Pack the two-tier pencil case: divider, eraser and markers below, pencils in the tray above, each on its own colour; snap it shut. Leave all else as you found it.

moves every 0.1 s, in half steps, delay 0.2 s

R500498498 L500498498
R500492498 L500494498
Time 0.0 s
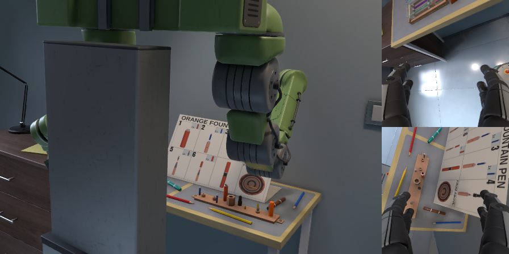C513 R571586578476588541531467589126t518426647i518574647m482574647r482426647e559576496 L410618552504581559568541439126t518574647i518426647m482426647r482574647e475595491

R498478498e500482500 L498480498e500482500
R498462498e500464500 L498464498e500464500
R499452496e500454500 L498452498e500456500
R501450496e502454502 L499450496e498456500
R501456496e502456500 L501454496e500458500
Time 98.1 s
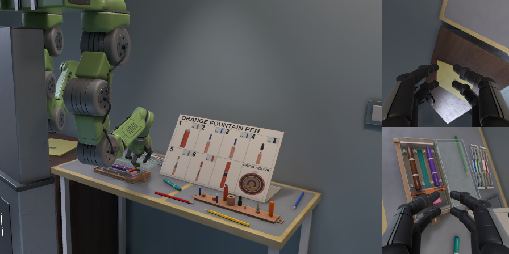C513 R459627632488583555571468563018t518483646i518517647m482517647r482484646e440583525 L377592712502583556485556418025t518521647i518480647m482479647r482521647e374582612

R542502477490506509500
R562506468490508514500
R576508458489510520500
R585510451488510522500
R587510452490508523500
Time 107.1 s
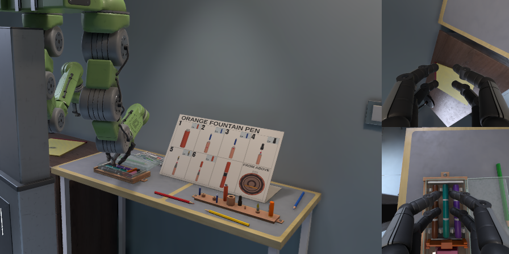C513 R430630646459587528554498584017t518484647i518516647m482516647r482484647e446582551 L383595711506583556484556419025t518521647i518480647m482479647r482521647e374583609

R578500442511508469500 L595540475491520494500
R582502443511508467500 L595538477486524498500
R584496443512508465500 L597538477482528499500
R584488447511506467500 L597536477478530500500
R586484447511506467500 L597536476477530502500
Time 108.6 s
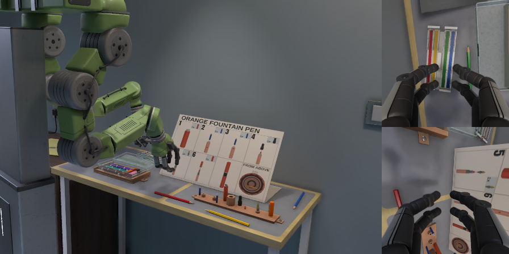C513 R494621606532582546539444573017t518484647i518516647m482517647r482484647e427580515 L464628692525596484434505425025t518521647i518480647m482479647r482521647e400572641

L519506495492502499500
L504500499
hold
hold
hold
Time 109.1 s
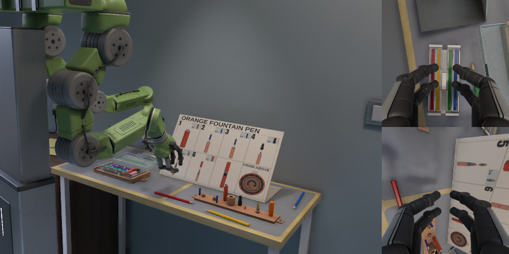C513 R494621605534582545539444573017t518484647i518516647m482517647r482484647e427580515 L470630691524594477431500427025t518521647i518480647m482479647r482521647e405569645

hold
R500500500
R500500500 L498500502
hold
hold
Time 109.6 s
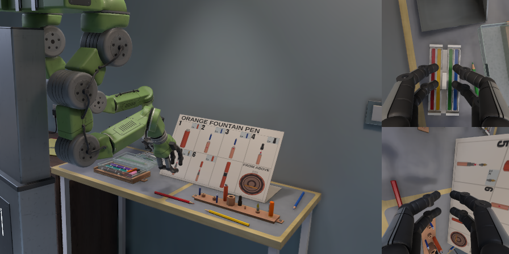C513 R495621605534582545539444573017t518484647i518516647m482517647r482484647e427580515 L470630691525594477432500427025t518521647i518480647m482479647r482521647e405569646

hold
Rt500497501i500503501m500503501r500497501
Rt500483505i500517504m500517504r500483504
Rt500463505i500537504m500537504r500463504
Rt500456500i500548499m500548499r500452499
Rt500462495i500540495m500540495r500460495
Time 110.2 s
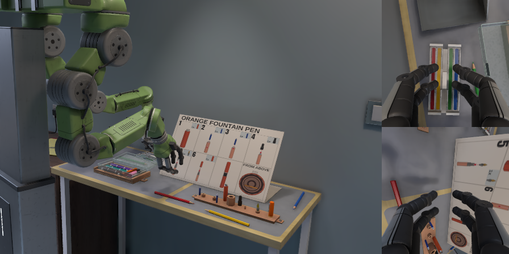C513 R494621605534582545539444573053t518465652i518534651m482534651r482466651e427580515 L470630691525594477432500427025t518521647i518480647m482479647r482521647e405569646

Rt500478495
Rt500490497i500510497r500490497
hold
hold
L500512500
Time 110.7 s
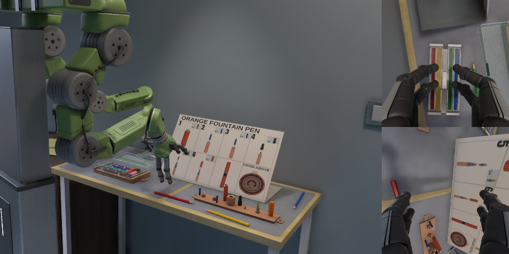C513 R494621605534582545539444573126t518426647i518573647m482573647r482426647e427580515 L470630691525594477432500427025t518521647i518480647m482479647r482521647e405569646

L500526502
L498534502500502498500
L498534500
L498530498500500500500
L498524498
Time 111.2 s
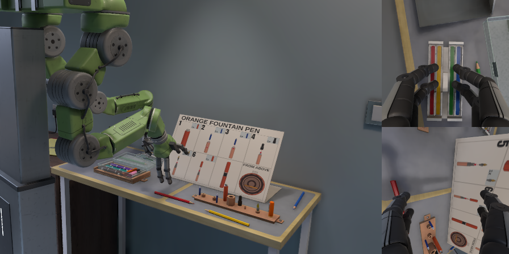C513 R494621605534582545539444573126t518426647i518574646m482573646r482426646e427580515 L470637692525594476431500428025t518521647i518480647m482479647r482521647e406570646

L500512498
hold
hold
hold
L498500500
Rt500503500i500497500m500497500r500503500 Lt500497500i500503500m500503500r500497500
